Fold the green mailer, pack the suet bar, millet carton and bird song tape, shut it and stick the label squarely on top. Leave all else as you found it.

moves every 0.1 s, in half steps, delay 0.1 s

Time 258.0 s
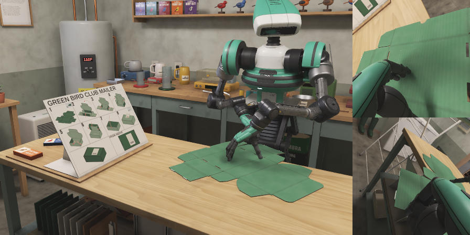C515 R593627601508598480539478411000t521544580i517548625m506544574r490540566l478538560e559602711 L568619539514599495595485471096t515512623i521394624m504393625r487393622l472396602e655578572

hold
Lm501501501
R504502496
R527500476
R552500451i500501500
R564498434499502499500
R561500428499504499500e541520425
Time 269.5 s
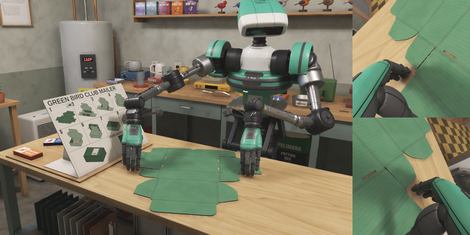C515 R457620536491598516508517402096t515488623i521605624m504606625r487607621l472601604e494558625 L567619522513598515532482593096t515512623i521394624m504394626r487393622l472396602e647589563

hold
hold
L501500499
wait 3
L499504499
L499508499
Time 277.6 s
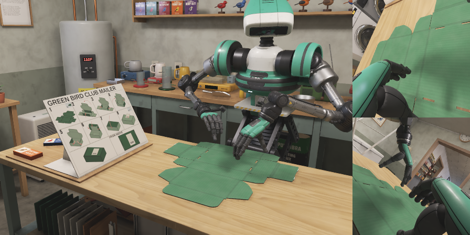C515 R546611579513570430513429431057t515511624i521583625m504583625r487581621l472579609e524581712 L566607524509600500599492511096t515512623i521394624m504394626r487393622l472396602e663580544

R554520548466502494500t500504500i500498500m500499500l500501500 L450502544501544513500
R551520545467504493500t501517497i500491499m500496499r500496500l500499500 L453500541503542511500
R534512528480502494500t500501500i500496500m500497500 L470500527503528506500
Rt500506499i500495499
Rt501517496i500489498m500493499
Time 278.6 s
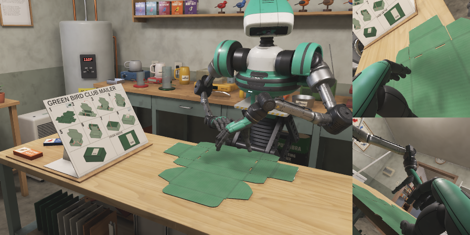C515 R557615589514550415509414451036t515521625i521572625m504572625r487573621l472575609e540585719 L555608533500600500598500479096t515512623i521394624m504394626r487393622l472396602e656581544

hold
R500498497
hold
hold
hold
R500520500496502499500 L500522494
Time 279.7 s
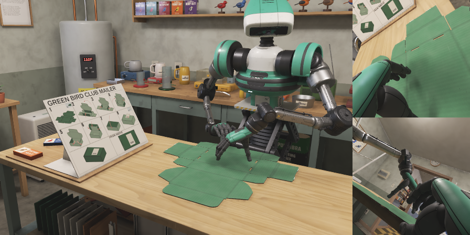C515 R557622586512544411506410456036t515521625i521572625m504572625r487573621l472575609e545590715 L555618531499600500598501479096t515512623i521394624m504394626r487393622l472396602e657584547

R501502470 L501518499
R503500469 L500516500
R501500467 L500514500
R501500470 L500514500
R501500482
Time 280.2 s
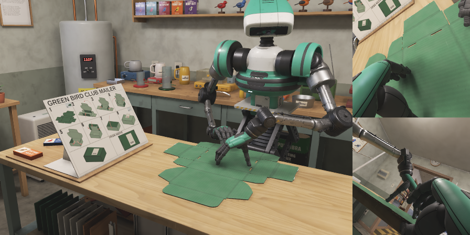C515 R558623578512544411506410456037t515520625i521572625m504572625r487573621l472575609e545595708 L555622531499600500598501479096t515512623i521394624m504394625r487393622l472396602e658585548

hold
Rt500501499 Lm500499500
hold
L501508501
Rt500501500 L501512501
L500518500m499499500
hold
Lm499498501
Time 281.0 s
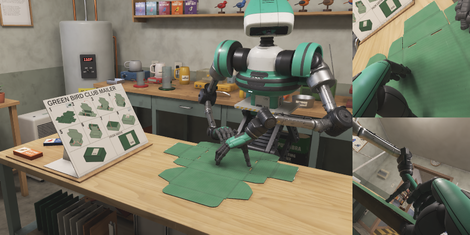C515 R558623577512544411506410456036t515521624i521572625m504572625r487573621l472575609e545595708 L555622531497600500598502479096t515513623i521394624m504395625r487393622l472396602e658585548

hold
hold
R499478499506504500500 Lt501498501m499497501
R497456497508510500500
R496446490511512500500 L503518500
R493448482513514501500 Lm499496501
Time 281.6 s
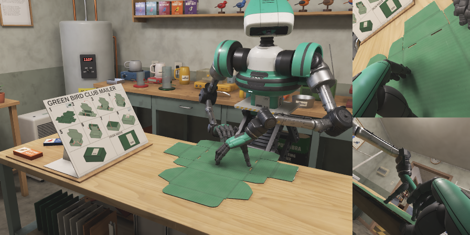C515 R558618577508548413504412452038t515519624i521572625m504572625r487573621l472575609e548595710 L555622531497600499598502479096t515514622i521394624m504395625r487393622l472396602e658585548

R489450475516514501500t500504500 Lt501497501m499496500
R483454466516514501500t500507500
R480462458520514500500t500510499 Lt502496502
R477470452523514500500t500513499 Lt502495502m501498500
R476480448523514500500t500515499 L506522500503502500500m502499500
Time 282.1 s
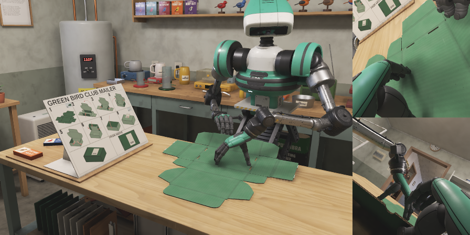C515 R554607570498561421498421439044t516513625i521572625m504572625r487573621l472575609e556599705 L555622531499600499598500480096t514513623i521394624m502392625r487393622l472396602e657585547

R473488445523512500500t499515498 Lm503500500
R475498446524512499500t499515498 Lm503501500
R475506449523512497500t499515498 Lm503502501
R476514453523512497500t499513498 Lm503504501
R479516459520510497500 Lm503505502
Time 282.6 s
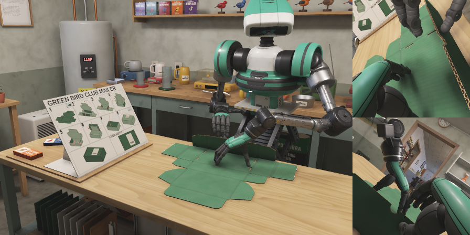C515 R548607559491576436489436424034t516523624i521572625m504572625r487573621l472575609e560606687 L555622531498600499598501480096t516511623i521394624m503389624r487393622l472396602e658585548

R486512472513506499500 Lm503506502
R494506489503502500500t498503499 Lm503506502
R504496510492496503500t498501499 Lt500499500m503507501
R513490524484492504500t499499500
R517488534480490503500t499498500 Lm502508501
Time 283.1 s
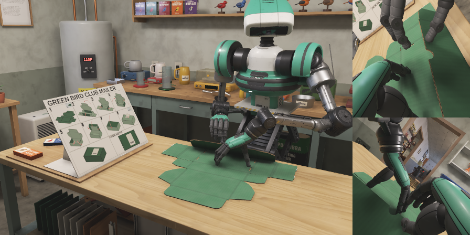C515 R547608556490579439488438422028t515529623i521572625m504572625r487573621l472575609e560606687 L555622531498600499598502480096t516512623i521394624m505391625r487393622l472396602e658585548

R518492535480490503500t499496501 Lm501507502
R520498534483492500500t499495501 Lm501507502
R520504528490494499500t499495501
R521512513510502490500t500495501 Lm500506502
R523516497527512482500e554512475 Lm500506502
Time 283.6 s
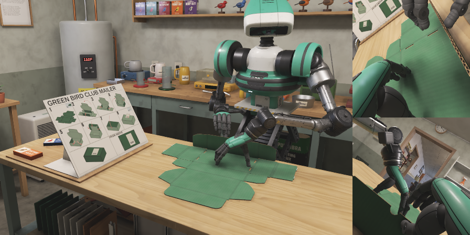C515 R552606565494571430493429430034t514523624i521572625m504572625r487573621l472575609e561603698 L555622531498600499598502479096t515512623i521394624m505394625r487393622l472396602e658585548

R524520487538518479500t500497500e554518449
R523522486542518477500e533518436
R521522484544520476500t501500500e510516428 Lt501497501m499506502
R521522484544520476500e494514421 Lt501497501
R523522486544520479500t501501500e483512415 Lt501496501
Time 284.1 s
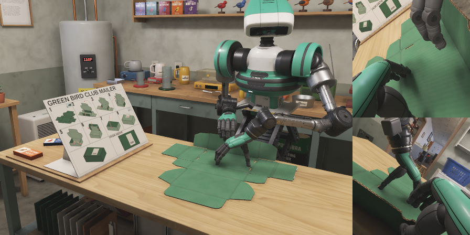C515 R558612563501591458468461414038t514520624i521572625m504572625r487573621l472575609e568607681 L555622531497600499598502479096t515512623i521394624m505394625r487393622l472396602e658585548

R521522487541516479500t500501500e477508418
R511514492527510487500t500501500e483502446
R503504497511504494500e493500479 Lt501495501
Lt501495501
hold
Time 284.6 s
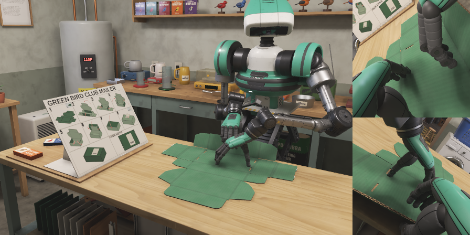C515 R562616562509598480456486411036t515521624i521572625m504572625r487573621l472575609e565608670 L555622531497600499598503479096t515512623i521394624m505394625r487393622l472396602e658585548

L503518500t501496501m499506502
R497502497 Lm499506501
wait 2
Lt502497500
hold
Lm499506502
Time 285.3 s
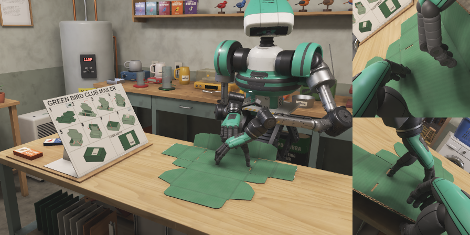C515 R562616562509598480456486411036t515521624i521572625m504572625r487573621l472575609e565608670 L555622531498600499598502479096t515512622i521394624m504393625r487393622l472396602e658585548

Lt502496501
hold
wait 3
R494500497500496500500t500505500i500496500m500496500r500496500l500496500e484500499 L513480487503498494500
R490500496500494500500i500495500l500495500e470500499 L523444472506494494500
R490500499500494500500t500505500i500495500m500495500r500496500l500495500e466498500 L524424462516484496500t500500501m500501500
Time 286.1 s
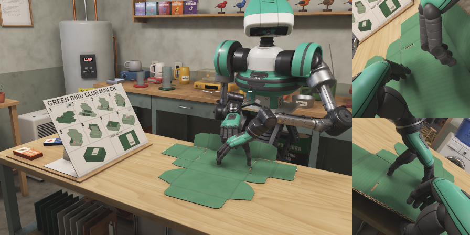C515 R561616562510598480458486410030t515524624i521569625m504569625r487570621l472572609e562608670 L557617528499600501598501480096t517508623i521394624m503399627r487393622l472396602e659583546

R494500500t500499500i500495500m500495500r500496500l500495500e469496500 L527434462530472496500t499503501m500496499
R497498500500498500500t500499500i500495500m500495500r500496500l500495500e473496499 L530446459541462493500t499503500m501495499
Ri500495500m500495500r500496500l500494500e476498499 L531454458547458493500t499502499m501497499
Ri500495500m500495500r500496500l500494500 L533462456552454493500
Ri500495500m500495500r500496500l501494500 L534468455555450493500
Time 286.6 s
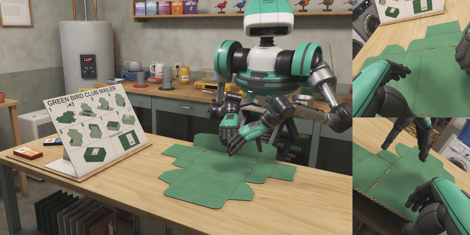C515 R560616562510598481460486410022t515524624i521562625m504562625r487564621l472564609e555608670 L565603519497593536599498514096t515511623i521394624m504394626r487393622l472396602e661579543

Ri500495500m500495500r500496500l501494500 L535470456555448493500t500501500
Ri500495500m500495500r500495500l500494500 L537470458555448493500
Ri500495500m500495500r500495500l500494500 L535472459555450493500
Ri500494500m500495500r500495500l500495500 L535474459555450493500
Rt500503500i500496500m500497500r500495500 L535478459557452494500
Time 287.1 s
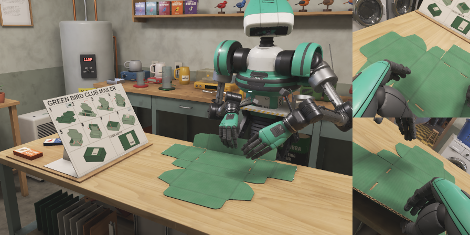C515 R560616562510598481460486410014t515524625i521554626m504554625r487557621l472554610e555608670 L573594510475565571583476551096t515512623i521394624m504394625r487393622l472396602e665578543

Rt501511498i500496498m500499499r500492500l500497500 L534484460559454494500
Rt502521495i499491496m501496498r500496500 L531492460561456496500
Rt503528490i499488494m501493497r500494500l500496500 L528502460564460496500
Rt502524490i499488494 L525514460566464499500
Rt502522491i499486494m500494497r501496498 L524522462568468503500
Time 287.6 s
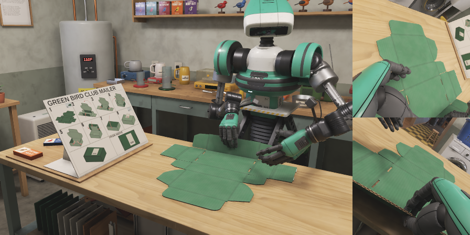C515 R560616561510598481460486410000t516536623i522549624m505550624r487549622l472549610e555608670 L580591500446522581560442555096t515512623i521394624m504394625r487393622l472396602e667579545

Rt502522491i498486494m500493497r501495497 L523526463569470504500
Ri499485494 L521528465569470504500
R499502501t503523491r501497499 L520528466569470504500
L520530466569470504500
L520528466569470504500
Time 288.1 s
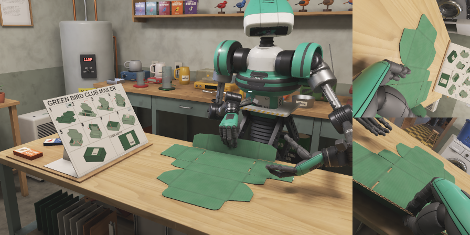C515 R560616561510598480460486410000t516535623i519548625m504549624r487548622l472549610e555608670 L585596489426471561552419525096t515512623i521394624m504394625r487393622l472396602e664583547

L518524470564472504500
L511514480540482503500
L504506493516494501500
hold
hold
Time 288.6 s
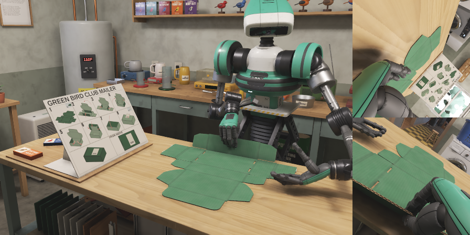C515 R560616561510598480460486410000t516535623i519548625m504549624r488549622l472549610e555608670 L588599484420454539552415506096t515512623i521394624m504394625r487393622l472396602e663585549

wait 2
Lt513499500
hold
Lt511499500
Lt507500500
Lt506500500
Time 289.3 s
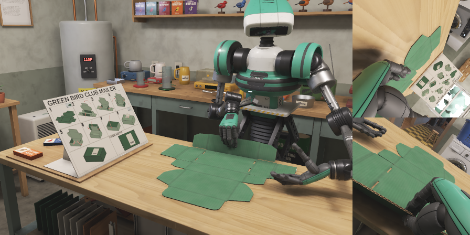C515 R560616561510598480460486410000t516535623i519548625m504549624r488549622l472549610e555608670 L588599484420454539552415506096t529511623i521394624m504394625r487393622l472396602e663585548

Lt509500499
Lt512500498
Lt512500498
Lt512500497
Lt511500497
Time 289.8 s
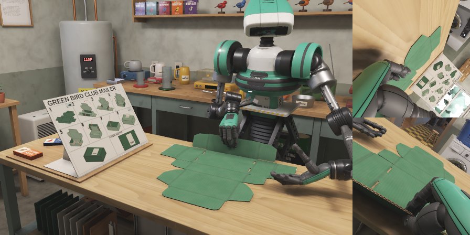C515 R560616561510598480460486410000t516535623i519548625m504549624r488549622l472549610e555608670 L588599484420454539552415506096t545512621i521394624m504394625r487393622l472396602e663585548

Lt511500497
Lt510499497
R500498500 Lt511499496
R500476497506500497500e470494473 L496502499t512499495
R499450493511498494500e443486446 L493504496t512499495
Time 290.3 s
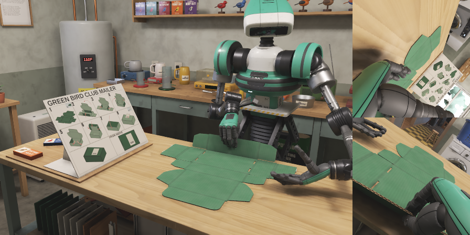C515 R560615562510598481460487409000t516535623i519548625m504549624r488548622l472549610e553607668 L588599484420454539552415506096t562511615i521394624m504394625r487393622l472396602e663585548

R494434489513498493500t501522491i500485492r500498499e434478428 L492506494501500499500t512498494
R493434487513500493500e435470426 L494506494t511498494
R494434489513500493500e436464425 L494506494503502500500t511498493
R493434487513500493500e439456425 L494506494t511497493
R492434486514500494500e442450428 L493508496t509497493
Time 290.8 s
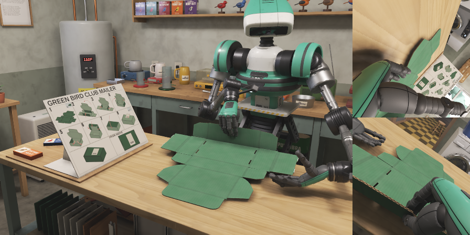C515 R559599559516598491460499409000t516536623i521548624m504549624r487548621l472549610e536599650 L586600483420453539552415505096t581508605i521394624m504394625r487393622l472396602e659583546

R492434483514500494500e446442432 L493504496501500499500t508497494
R490436482513500493500e449438438 L494504494t507498494
R492440483511500494500e455440446 L490506496501502499500
R494462489507500496500e473460467 L472506508501506499500t505498495
R499484496 L450500518500510500500t505498495
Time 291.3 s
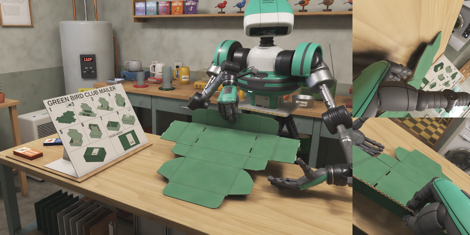C515 R556583555521598502459511409000t516536623i521548624m504549624r487548621l472549610e525585635 L584602481420454539552414503095t593504596i521394624m504394625r487393622l472396602e655582544

L442500527500512500500t504498496
L441500528500512500500t503499497
L439500527500512500500t503499497
L439500527500514500500t503499497
L441500525500514500500t503499497
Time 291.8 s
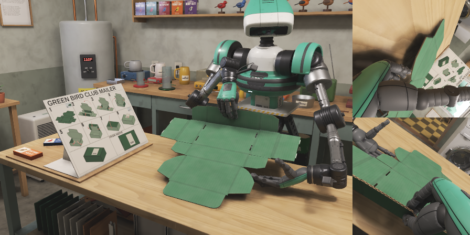C515 R556582555522598502459511409000t516536623i521548624m504549624r487548621l472549610e525585635 L569603488425453547552414497093t599501589i521394624m504394625r487393622l472396602e644580543

R499504501 L443500525499512499500t504498496
R504532510494500503500e486510531 L465498516t505497495
R510560518489500506500e483524557 L487500507t506497493
R513572524486498508500 L501500501500500500500t507496491
R513568521486498508500 Lt507496490i500501500
